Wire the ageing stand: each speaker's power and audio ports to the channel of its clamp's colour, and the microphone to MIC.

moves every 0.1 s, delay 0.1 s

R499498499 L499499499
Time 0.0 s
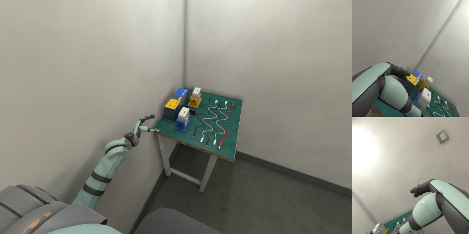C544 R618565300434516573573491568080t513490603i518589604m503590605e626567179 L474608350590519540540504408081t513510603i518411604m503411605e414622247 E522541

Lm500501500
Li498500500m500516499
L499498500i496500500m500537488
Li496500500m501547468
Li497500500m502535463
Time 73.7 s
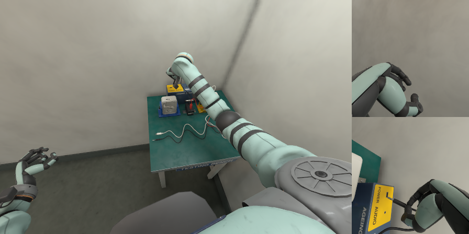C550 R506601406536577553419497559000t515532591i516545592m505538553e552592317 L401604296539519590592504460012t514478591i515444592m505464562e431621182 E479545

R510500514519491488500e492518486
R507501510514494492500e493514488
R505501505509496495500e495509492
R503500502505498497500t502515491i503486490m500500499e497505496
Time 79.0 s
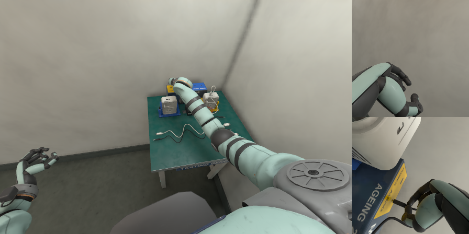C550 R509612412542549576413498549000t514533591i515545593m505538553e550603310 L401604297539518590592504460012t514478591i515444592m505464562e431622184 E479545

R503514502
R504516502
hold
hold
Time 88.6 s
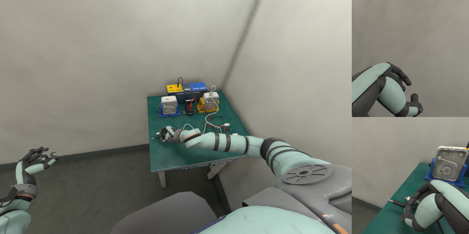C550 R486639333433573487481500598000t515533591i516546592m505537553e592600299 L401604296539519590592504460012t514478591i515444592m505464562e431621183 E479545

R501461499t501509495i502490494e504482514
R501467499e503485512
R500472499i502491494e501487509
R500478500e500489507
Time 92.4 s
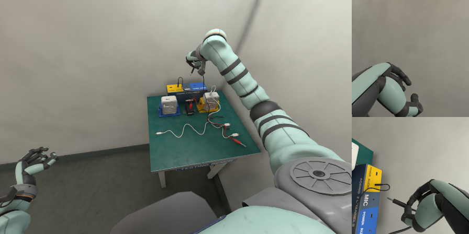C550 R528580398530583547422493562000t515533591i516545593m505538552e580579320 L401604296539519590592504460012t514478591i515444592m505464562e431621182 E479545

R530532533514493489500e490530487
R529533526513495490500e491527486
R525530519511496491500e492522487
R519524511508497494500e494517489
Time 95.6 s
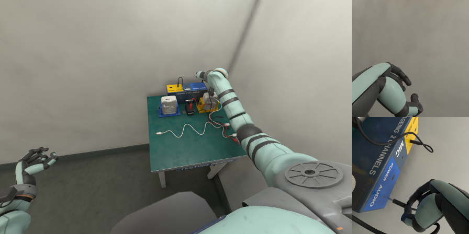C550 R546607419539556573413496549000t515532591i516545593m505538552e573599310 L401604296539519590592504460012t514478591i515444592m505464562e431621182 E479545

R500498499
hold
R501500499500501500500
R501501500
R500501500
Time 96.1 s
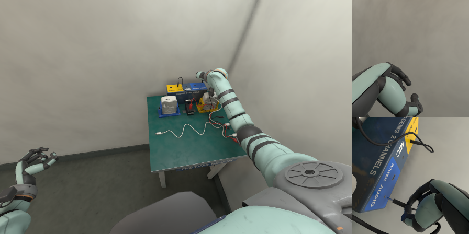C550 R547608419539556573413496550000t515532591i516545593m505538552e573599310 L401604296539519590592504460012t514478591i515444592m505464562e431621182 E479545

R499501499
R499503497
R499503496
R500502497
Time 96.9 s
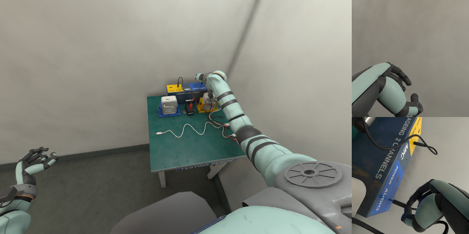C550 R546610418539556573413496550000t515532591i516545593m505538552e573600309 L401604296539519590592504460012t514478591i515444592m505464562e431621183 E479545

Rt503516489i504484488
Rt503518488i504483487
Rt503519487i504482486
R500500499t504520485i505481484
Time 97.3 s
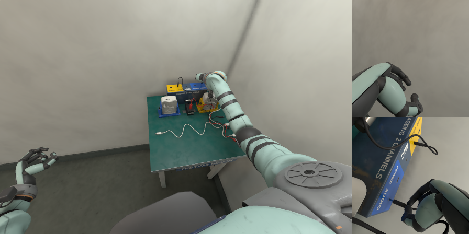C550 R546610418539556573413496550000t515533591i516545593m505538552e573600309 L401604296539519590592504460012t514478591i515444592m505464562e431621183 E479545

R500505499t504521485i505480484
R501509499
R501509500
R502511500
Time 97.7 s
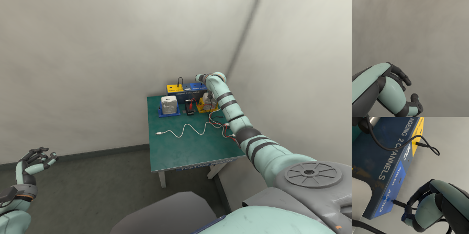C550 R546612419539556573413495550000t514533591i516545593m505538552e573600309 L401604297539519590592504460012t514478591i515444592m505464562e431622183 E479545

R502512500
R502510500
R502510500499500500500
hold
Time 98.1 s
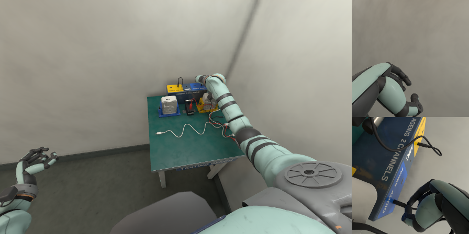C550 R546613419539555573413495550000t514533591i515545593m505538552e573600310 L401604297539518590592504460012t514478591i515444592m505464562e431622184 E479545

hold
R502506500
R502501500
R502498501
R502495500
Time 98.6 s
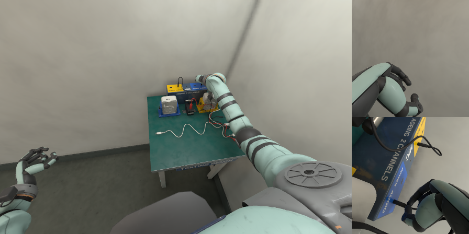C550 R546612419539556573413496550000t514533591i515545593m505538552e573600309 L401604297539519590592504460012t514478591i515444592m505464562e431621183 E479545

hold
R501495499
hold
hold
R500498498
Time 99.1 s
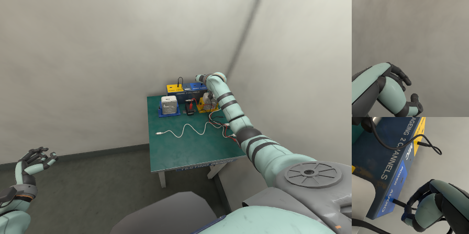C550 R547612418539556573413496550000t515533591i516545593m505538552e573600308 L401604296539519590592504460012t514478591i515444592m505464562e431621182 E479545

hold
hold
hold
hold
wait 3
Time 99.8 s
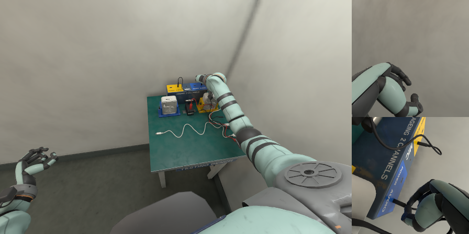C550 R546612418539556573413496550000t515533591i515545593m505538552e573600308 L401604296539519590592504460012t514478591i515444592m505464562e431621182 E479545

Rt503521484i505480483
Rt503518486i505482485m500500501
Rt501508494i502493493m500499504
Rt500496499i500505498m500500506
Rt499492500i499509499m500498507
Rt499491501i498509500m500499507
Rt500494500i499505500
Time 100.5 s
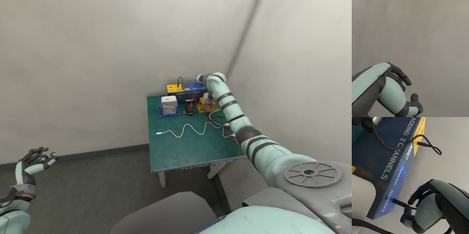C550 R546612418539556573413496550005t515527591i515553591m506536560e573600308 L401604296539519590592504460012t514478591i515444592m505464562e431621182 E479545

Rt500498500
hold
R499493497
R498486494
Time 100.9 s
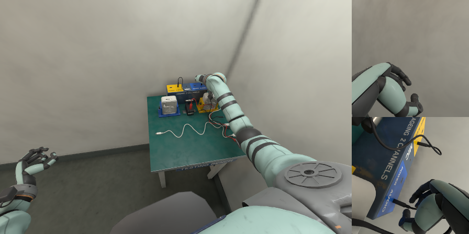C550 R546612418539556573413496550008t515525591i515554591m506536563e573600308 L401604296539519590592504460012t514478591i515444592m505464562e431621182 E479545

R498481486t500502499i500499500
R500481477t501508497i501494498m500500498
R503481468t500503499i500498500m500500499
R507480461t501507497i501494497m500500498
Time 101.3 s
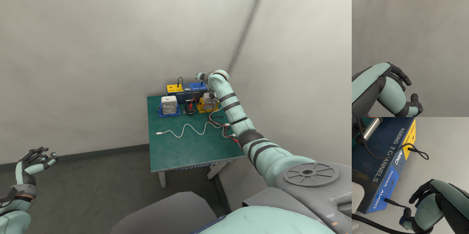C550 R546605411539556573413496550002t515529589i515551590m506536562e576602306 L401604296539519590591504460012t514478591i515444592m505464562e431621182 E479545

R508481458t500496501i500501501m500500501
R508482457t499495502i499502502
R506484462i499503502e509510482
R505487470t500498501e505508486
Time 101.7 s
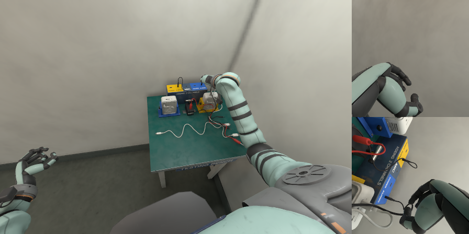C550 R550596391539556573413495550005t515527590i515552592m506536562e583608295 L401604296539519590591504460012t514478591i515444592m505464562e431621183 E479545

R503491481
R502495492
hold
R500499499
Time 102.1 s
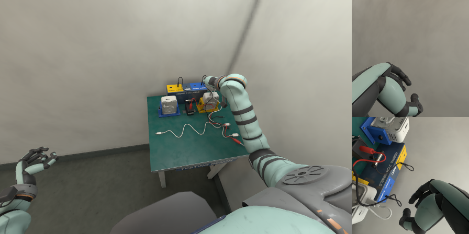C550 R551594386539556573413496550005t515526590i515552591m506536562e585609293 L401604296539519590592504460012t514478591i515444592m505464562e431621183 E479545

hold
hold
hold
R499499499500500501500
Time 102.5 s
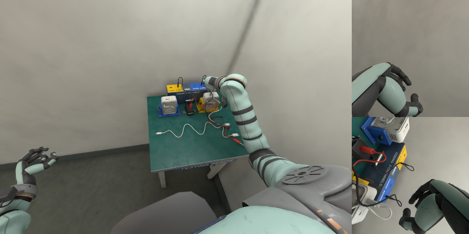C550 R551594386539556573413496550005t515526590i515552591m506536562e585609293 L401604296539519590592504460012t514478591i515444592m505464562e431621183 E479545

R493502498499501504500e500500500
R483506496497501509500e501499501
R473510493494502515500e501498502
R464516489491503520500e501498503
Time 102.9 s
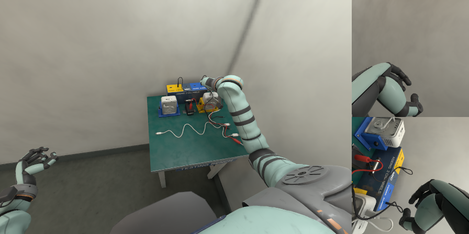C550 R545597385534562570415489551005t515526590i515552591m506536562e584609293 L401604296539519590592504460012t514478591i515444592m505464562e431621183 E479545

R457521484488504524500e501498503
R452525479485506527500e502497503
R449528474481507529500e502496503
R450532469478509530500e503496503
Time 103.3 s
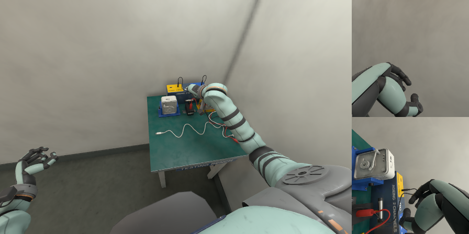C550 R521610375508587549431469565005t515526590i515552591m506536562e585608294 L401604296539519590592504460012t514478591i515444592m505464562e431621183 E479545

R453534465476511530500e504496503
R458535463475512528500e504496503
R464534462474513525500e504496503
R471532463474513522500e504496503
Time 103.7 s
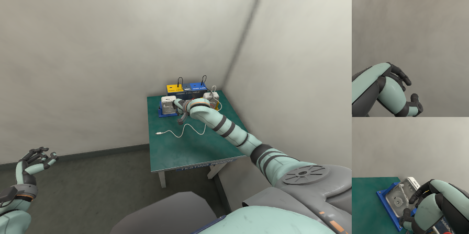C550 R503624361478596520455472585005t515526590i515552591m506536562e586607295 L401604296539519590592504460012t514478591i515444592m505464562e431621183 E479545

R479528466477513518500e504496502
R485523471480511514500e503497502
R490518478484509510500e502497502
R494511485489507506500e501498502
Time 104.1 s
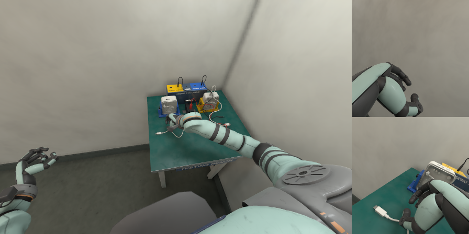C550 R493638345455589494478496597005t515526590i515552591m506536562e587606296 L401604296539519590592504460012t514478591i515444592m505464562e431621183 E479545

R497504492495503503500e501499501
hold
hold
R500498499500500500500
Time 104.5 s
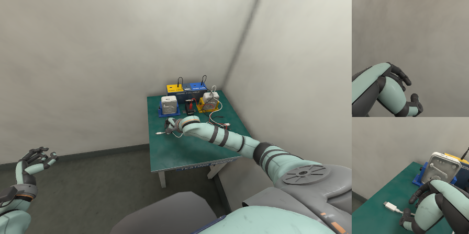C550 R492639343453588491481500598005t515526590i515552591m506536562e587605296 L401604296539519590592504460012t514478591i515444592m505464562e431621183 E479545

hold
hold
R501499499
hold
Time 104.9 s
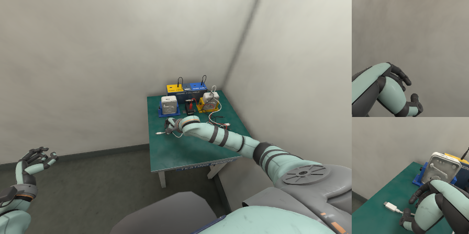C550 R492639343453588491481500598005t515526590i515552591m506536562e587605296 L401604296539519590592504460012t514478591i515444592m505464562e431621183 E479545

hold
hold
hold
hold
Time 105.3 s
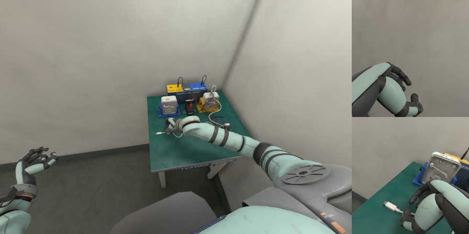C550 R492639343453588491481500598005t515526590i515552591m506536562e587605296 L401604296539519590592504460012t514478591i515444592m505464562e431621183 E479545

hold
hold
hold
hold
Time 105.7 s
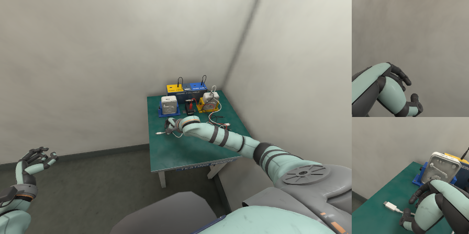C550 R492639343453588491481500598005t515526590i515552591m506536562e587605296 L401604296539519590592504460012t514478591i515444592m505464562e431621183 E479545

hold
hold
hold
hold
